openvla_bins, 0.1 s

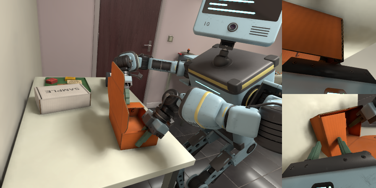R -76 44 786, 9 98 -20, 38 -22 -90, 54. L -11 183 621, -65 76 9, 37 41 -83, 10. Base. Camera 1253, 16 -91 -38

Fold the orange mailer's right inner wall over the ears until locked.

127 131 129 133 125 137 126 128 128 128 128 128 128 18 128 128 128
